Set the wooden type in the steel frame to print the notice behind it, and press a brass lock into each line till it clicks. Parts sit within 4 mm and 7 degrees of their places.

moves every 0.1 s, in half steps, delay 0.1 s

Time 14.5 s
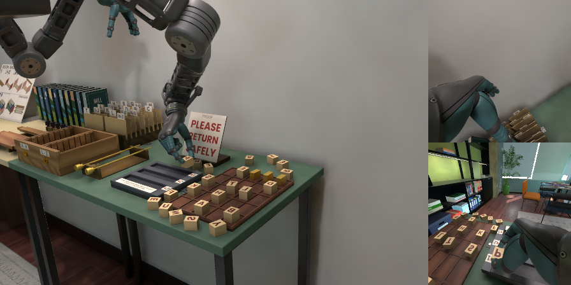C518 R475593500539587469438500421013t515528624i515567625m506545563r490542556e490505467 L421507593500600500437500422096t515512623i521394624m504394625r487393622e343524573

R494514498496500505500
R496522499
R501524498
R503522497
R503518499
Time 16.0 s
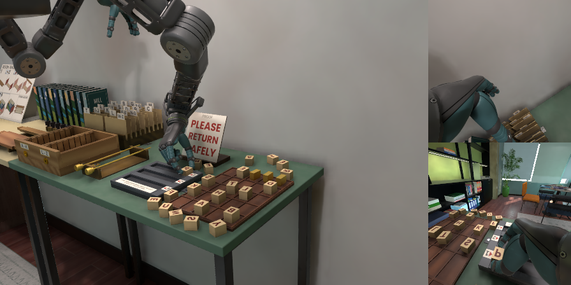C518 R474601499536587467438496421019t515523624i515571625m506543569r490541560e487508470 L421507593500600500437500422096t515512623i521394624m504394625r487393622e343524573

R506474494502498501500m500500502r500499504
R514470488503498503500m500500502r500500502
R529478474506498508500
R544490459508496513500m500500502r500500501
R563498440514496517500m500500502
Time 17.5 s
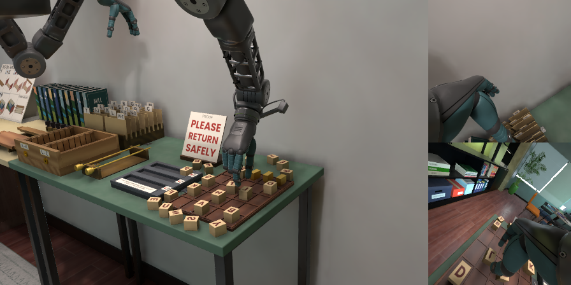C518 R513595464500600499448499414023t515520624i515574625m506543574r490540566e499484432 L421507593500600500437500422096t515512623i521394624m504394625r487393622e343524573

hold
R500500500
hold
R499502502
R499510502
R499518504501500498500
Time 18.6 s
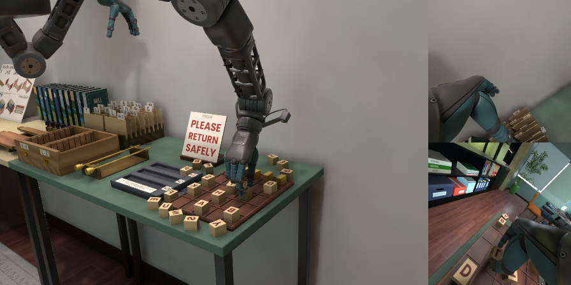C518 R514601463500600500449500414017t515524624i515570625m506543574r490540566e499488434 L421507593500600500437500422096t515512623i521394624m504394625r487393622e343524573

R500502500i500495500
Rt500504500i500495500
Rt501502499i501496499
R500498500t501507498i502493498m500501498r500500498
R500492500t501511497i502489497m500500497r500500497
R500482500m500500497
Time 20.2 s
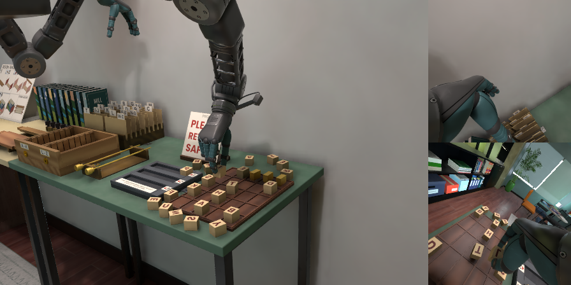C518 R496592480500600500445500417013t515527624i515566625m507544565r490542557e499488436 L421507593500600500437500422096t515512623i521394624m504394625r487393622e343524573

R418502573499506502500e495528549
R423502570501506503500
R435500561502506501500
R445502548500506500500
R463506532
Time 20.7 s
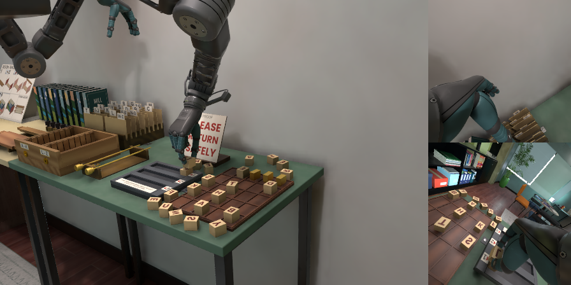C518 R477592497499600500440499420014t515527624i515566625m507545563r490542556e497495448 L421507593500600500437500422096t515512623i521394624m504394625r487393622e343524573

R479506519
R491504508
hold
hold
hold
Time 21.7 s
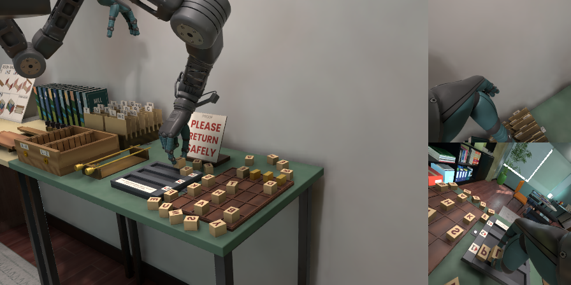C518 R469595503501600500437500422014t515527624i515566625m507545563r490542556e496499452 L421507593500600500437500422096t515512623i521394624m504394625r487393622e343524573

R505522497
R505518497
R500516500t501508498i501492498
R500512500t500503499i500497499
R500506500t500499500i500501500
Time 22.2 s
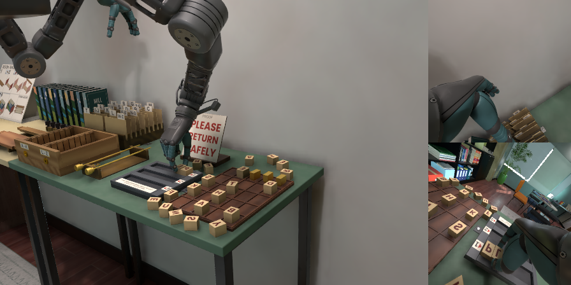C518 R469600503500600500437500422014t515527624i515566625m507545563r490542556e494501454 L421507593500600500437500422096t515512623i521394624m504394625r487393622e343524573

Rt500497500i500503500
Rt500496500i500504500
hold
Rm500499504r500499503
Rm500499507r500499505
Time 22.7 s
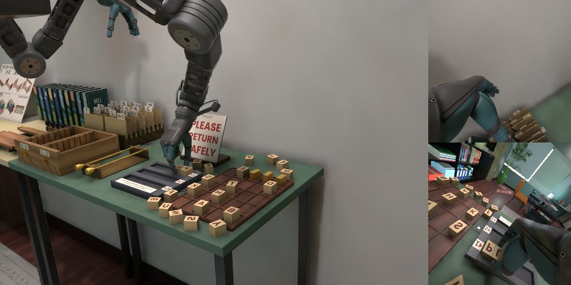C518 R470601503500600500437501422020t515522624i515571625m507544563r490542556e494501454 L421507593500600500437500422096t515512623i521394624m504394625r487393622e343524573

R500492500m500499507r500499505
R502484501t500498500i500503500m500500506r500499505
R504474501500496500500m500500504r500499505
R508472502501490498500i500502500m500500503
R517480507499478497500
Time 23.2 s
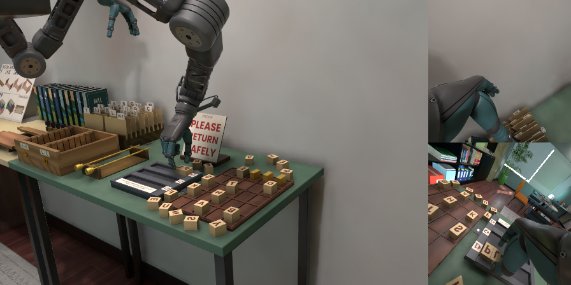C518 R470597503501600500439501421023t515521624i515574625m507543573r490540565e495500453 L421507593500600500437500422096t515512623i521394624m504394625r487393622e343524573

R526490512497464497500
R534496519495448494500
R543500522496438492500
R550500522496434492500
R550502520496434492500
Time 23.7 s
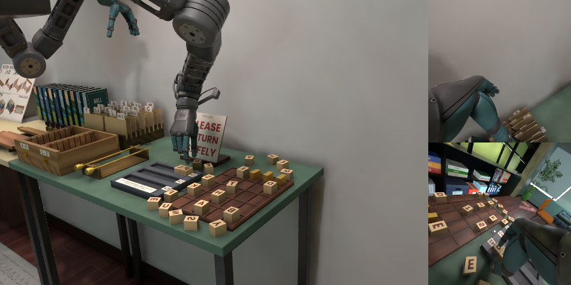C518 R479595507505600500477501403023t515520624i515574625m507543574r490540566e496499460 L421507593500600500437500422096t515512623i521394624m504394625r487393622e343524573

R542508520499440491500
R533514515498450493500
R522514511499466496500
R515512507501480496500
hold
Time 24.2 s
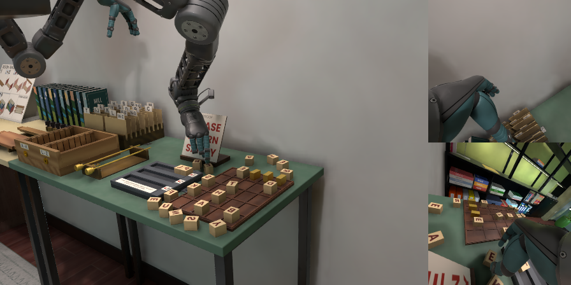C518 R488598511510600502521500402023t515520624i515574625m507543574r490540566e496497467 L421507593500600500437500422096t515512623i521394624m504394625r487393622e343524573

hold
R500500500500500500500
hold
R500502500
R500510500
R500518500
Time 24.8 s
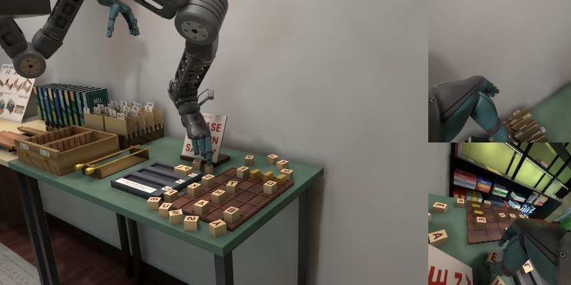C518 R489599511510599503523500403023t515520624i515574625m507543574r490540566e496498467 L421507593500600500437500422096t515512623i521394624m504394625r487393622e343524573

R500522500499498502500
R502522501t500505500i500495500
R502518501500500500500
R502510501i500495500
R502504501t500504500i500495500
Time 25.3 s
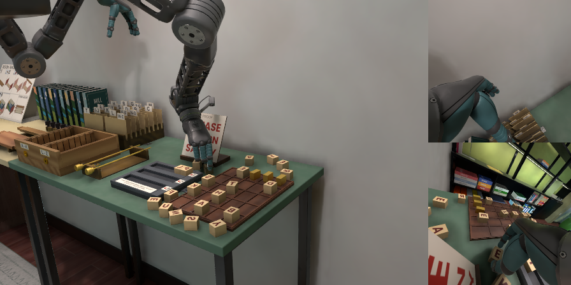C518 R489604511510599502524500403018t515524624i515570625m507543574r490540566e494500469 L421507593500600500437500422096t515512623i521394624m504394625r487393622e343524573

Ri500495500
R500500500t500501500i500498500
Rt500503499i500496499
Rt501508498i501492498m500500498r500500498
R500492500t501511497i502489497m500500497r500500497
R500480500m500500497
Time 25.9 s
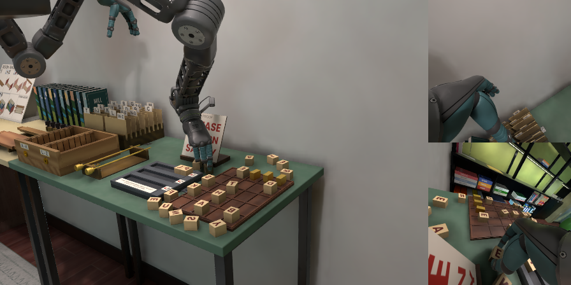C518 R489604511510599503524500403013t515526624i515566625m507543573r490540565e494500469 L421507593500600500437500422096t515512623i521394624m504394625r487393622e343524573

R500462500500502500500t501511498i502489497m500500497r500500497
R496450499500506500500i501489497m500500497r500500497
R484454497500516500500m500500497
R472468495500528500500m500500497r500501497
R456484494500544500500
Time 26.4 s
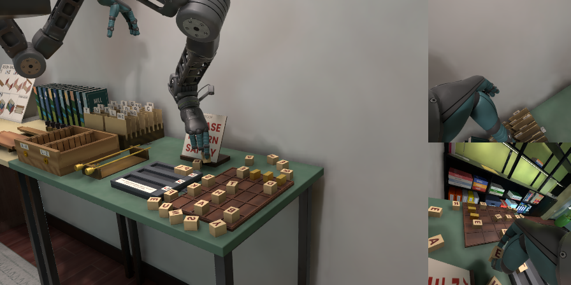C518 R487594511510599502516500401013t515527624i515566625m507543568r490540560e497496466 L421507593500600500437500422096t515512623i521394624m504394625r487393622e343524573

R442496490500558500500m500500497r500501497
R435502488500568500500
R433502487500572500500
R438500489499566502500m500501498r500501499
R449502490499554502500
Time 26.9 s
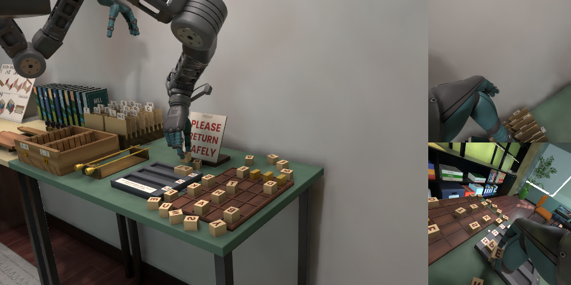C518 R471592508510599495460500408013t515527624i515566625m507543564r490542557e494500463 L421507593500600500437500422096t515512623i521394624m504394625r487393622e343524573

R466504494500538500500
R480506496500524500500
R492506500
hold
R500500500500500500500
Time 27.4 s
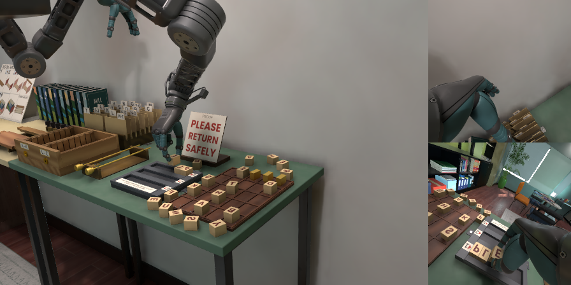C518 R465593507508599492438499421013t515527624i515566625m507544563r490543556e493503459 L421507593500600500437500422096t515512623i521394624m504394625r487393622e343524573

hold
hold
R498510499502500501500
R498522499
R501526498
R503522499
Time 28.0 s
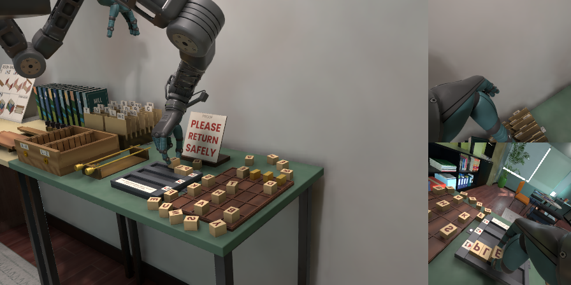C518 R465596506508599493438499421013t515527624i515566625m507544563r490543556e492504459 L421507593500600500437500422096t515512623i521394624m504394625r487393622e343524573

R503518499
R503516499t500508498i501492498m500501500
R503512499t500503499i500497499m500501500
R501506498t500499500i500501500m500499500
R500502500t500497500i500503500m500499500
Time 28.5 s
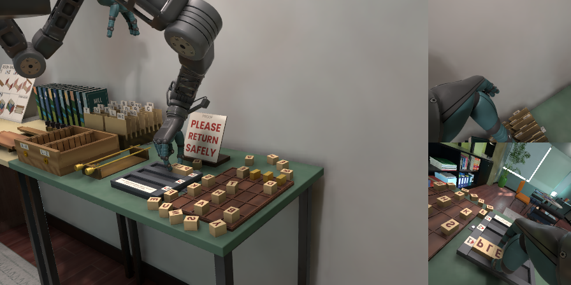C518 R465600506508599493438499421015t515526624i515567625m507545563r490543556e491505460 L421507593500600500437500422096t515512623i521394624m504394625r487393622e343524573

Rt500496500i500504500
R500500500
Rm500500504r500499503
R500498500m500499506r500499505
R500492500m499499508r500499505
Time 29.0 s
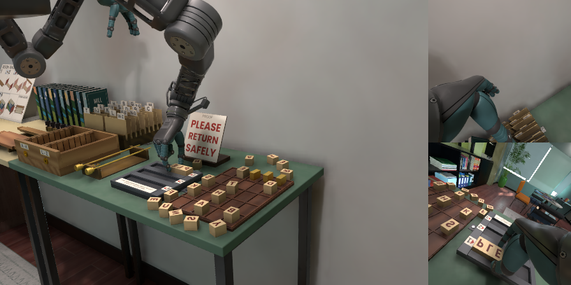C518 R465601506508599493438499421020t515522624i515571625m507544565r490542558e491505460 L421507593500600500437500422096t515512623i521394624m504394625r487393622e343524573

R501482498t500498500i500503500m499500506r500499505
R502474492m500501505r500499505
R507472485m500500502
R512480468502498501500m500500502
R520492450503498503500
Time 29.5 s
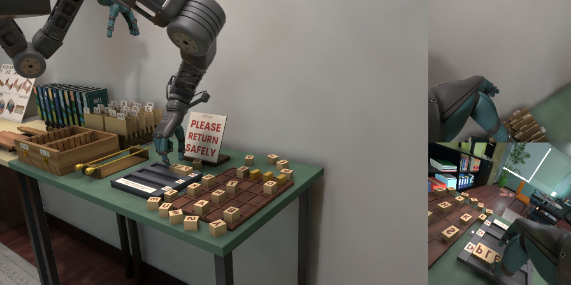C518 R466595504508599493438500421023t515520624i515574625m506543573r490540565e493503457 L421507593500600500437500422096t515512623i521394624m504394625r487393622e343524573

R527500427503498505500
R533500410503496505500
R538500399503496505500
R539500395503496505500
R539500395503496505500
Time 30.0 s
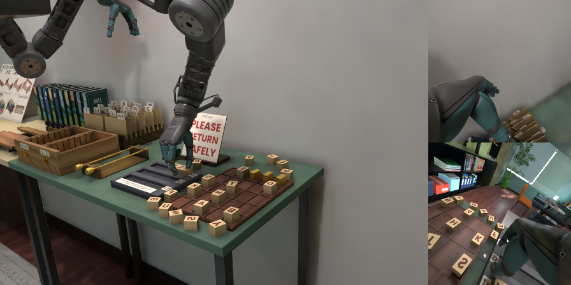C518 R474594482505600496441500419023t515520624i515574625m506543574r490540566e497495440 L421507593500600500437500422096t515512623i521394624m504394625r487393622e343524573

R540500393503496505500
R539500395503496505500
R538500401503496505500
R533502416503498505500
R525504433501498503500
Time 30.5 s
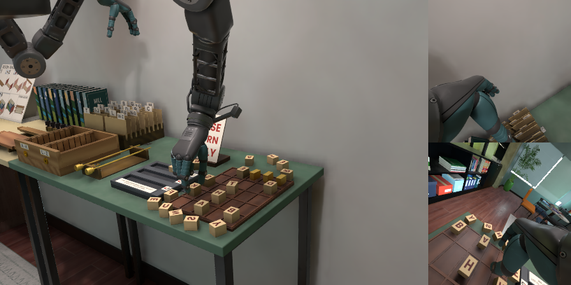C518 R484594455500600499444500417023t515520624i515574625m506543574r490540566e497481422 L421507593500600500437500422096t515512623i521394624m504394625r487393622e343524573

R516506455
R508508473
R504504487499500502500
hold
hold
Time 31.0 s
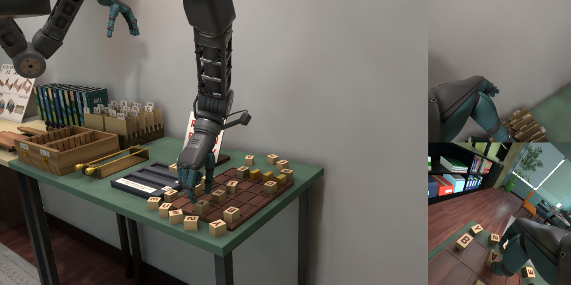C518 R488595446499600500444499417023t515520624i515574625m506543574r490540566e496477418 L421507593500600500437500422096t515512623i521394624m504394625r487393622e343524573

hold
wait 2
R501510503
R501520503503500499500
R499524502
R498522499t500505500i500495500
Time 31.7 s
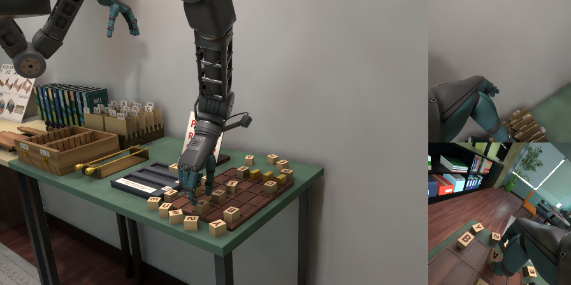C518 R488598447499600500444500417023t515520624i515574625m506543574r490540566e496478418 L421507593500600500437500422096t515512623i521394624m504394625r487393622e343524573

R500516500
R500510500
Rt500504500i500495500
R499502502
Rt500503500i500495500
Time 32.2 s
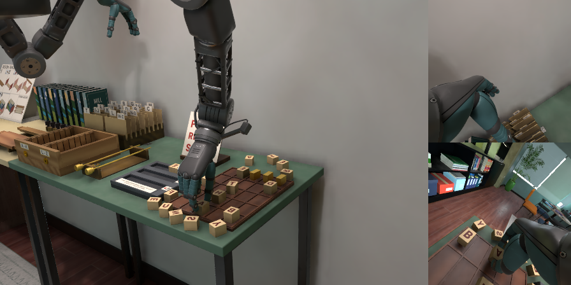C518 R488601447499600501444500417016t515526624i515569625m506543574r490540566e496480420 L421507593500600500437500422096t515512623i521394624m504394625r487393622e343524573

Rt500501499i500497499
R500498500t501506498i501494498m500500498r500500499
R500492500t501511497i501490497m500500497r500500497
R500482500m500500497
R499468502i501491498m500500497r500500497
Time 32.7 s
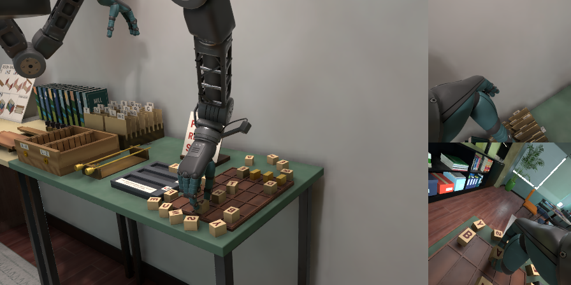C518 R487600447499600501444500417013t515527624i515567625m506543572r490541564e496480419 L421507593500600500437500422096t515512623i521394624m504394625r487393622e343524573

R499458504m500500497r500500497
R493462517i502490498m500500497
R485474535m500500497r500500497
R476488557499502502500e509516526
R470498574m500500497r500501497
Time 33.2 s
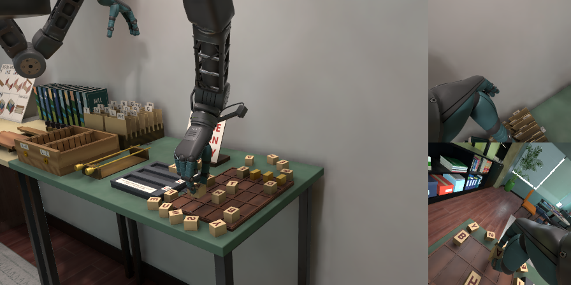C518 R485592452499600501444500417013t515527624i516567625m506543567r490541559e496476418 L421507593500600500437500422096t515512623i521394624m504394625r487393622e343524573

R464500587500504500500
R459502596
R457502602500504500500m500501498r500501499
R457500602500504500500
R455498601500504500500
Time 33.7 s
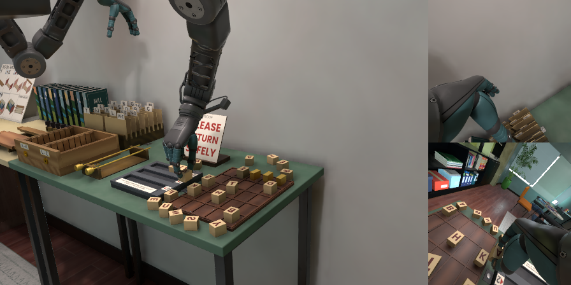C518 R475592476499600500442500419013t515527624i516567625m506544564r490542557e498487430 L421507593500600500437500422096t515512623i521394624m504394625r487393622e343524573

R456500599
R459500598500504500500
R460500592
R467500580500502500500
R473502565502502501500
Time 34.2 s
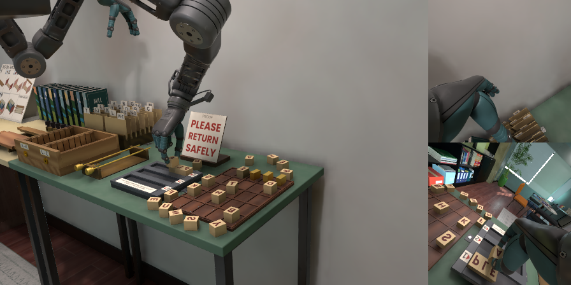C518 R464592502499600500439499421013t515527624i516567625m506544563r490542556e496499449 L421507593500600500437500422096t515512623i521394624m504394625r487393622e343524573

R482504543
R490506524500502500500
R494506511
hold
hold
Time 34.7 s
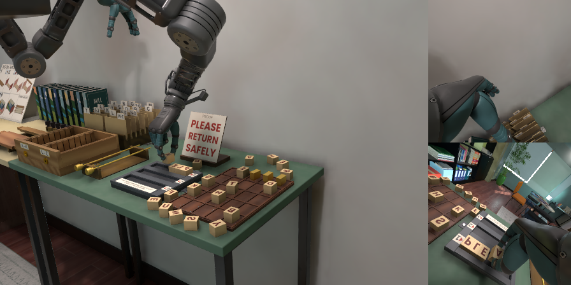C518 R460593510498600500438499421013t515527624i516567625m506544563r490542556e493503458 L421507593500600500437500422096t515512623i521394624m504394625r487393622e343524573

hold
R500512500500502500500
R500524500
R501526498499502502500
R503522497
R504520499
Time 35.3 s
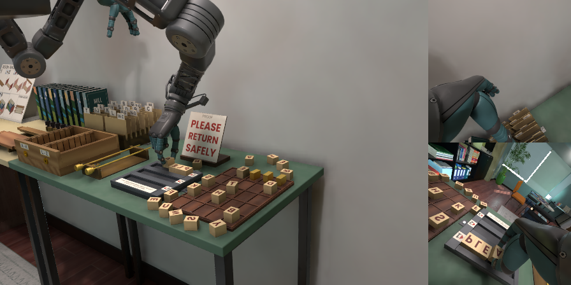C518 R460597510498600500437499422013t515527624i516567625m506544563r490542556e492504459 L421507593500600500437500422096t515512623i521394624m504394625r487393622e343524573

R502516501t501507498i500493498r500501499
R500510500t500502500i500498500r500501500
R501506498t500499500i500501500r500499500
Rt500497500i501503500r500499501
hold
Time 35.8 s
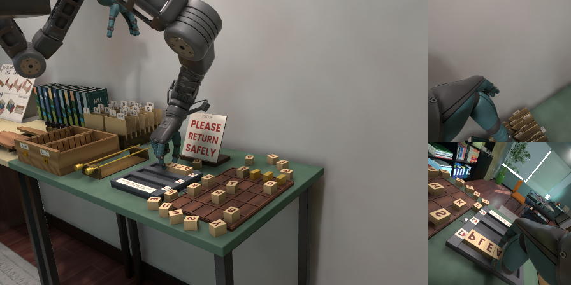C518 R461601510498600500437498422015t515526624i515568625m506544563r490543556e491506460 L421507593500600500437500422096t515512623i521394624m504394625r487393622e343524573

Rt500498500
Ri500502500m500499504r500499503
Rt500498500m500500506r500499505
R500492500i499501500m500500506r500499505
R500482500t500497500i499503500m500500506r500499505
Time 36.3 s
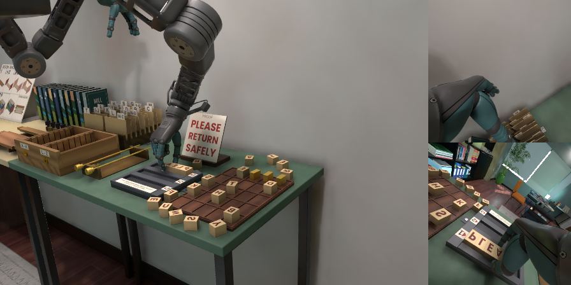C518 R461601510498600500437498422020t515523624i516571625m506544568r490541561e491506460 L421507593500600500437500422096t515512623i521394624m504394625r487393622e343524573

R502472494500502500500m500500505r500499504
R505470485499506497500t500498501m500500502
R509480465497514497500m500500502r500500502
R515492446497522497500
R523498421495532496500
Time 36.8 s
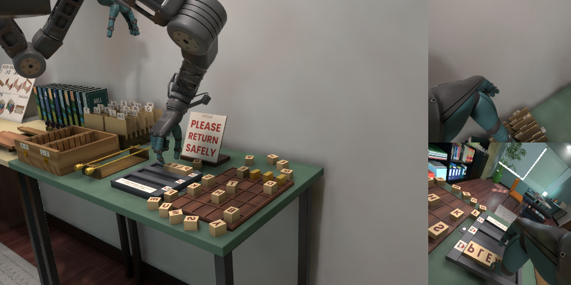C518 R462595505499600499432499427024t514520625i515574625m506544573r490540566e493502454 L421507593500600500437500422096t515512623i521394624m504394625r487393622e343524573

R528500406492538493500
R531500394492542493500
R530500392491544495500
R532500391489546494500
R532502391489546494500
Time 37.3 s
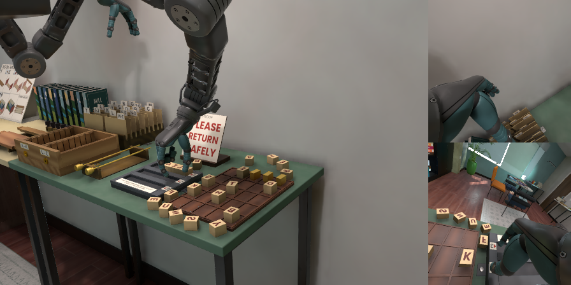C518 R470594478503599491410499457024t515520625i515574625m506543574r490540566e496492433 L421507593500600500437500422096t515512623i521394624m504394625r487393622e343524573

R532502391490546497500
R532500391490544499500
R534500393488544498500
R532502399490542499500
R528508412492536500500
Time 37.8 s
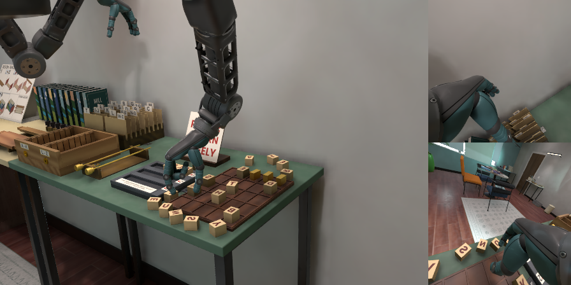C518 R479594449500598479400499497024t515520625i515574625m506543574r490540566e495477416 L421507593500600500437500422096t515512623i521394624m504394625r487393622e343524573

R523514428492530500500
R515516452494520500500
R507512471497512501500
R504506487
hold
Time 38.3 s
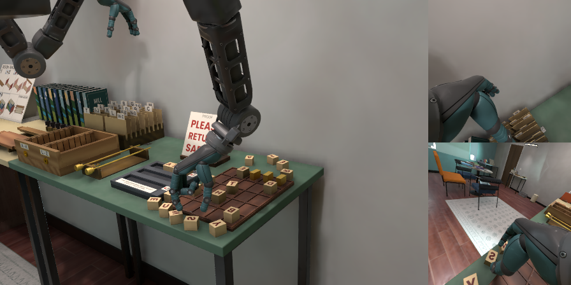C518 R483597435495597475402500518024t515520625i515574625m506543574r490540566e494472412 L421507593500600500437500422096t515512623i521394624m504394625r487393622e343524573

hold
hold
R497510497
R496520492
R496524492
R497522495t500506500i500495500
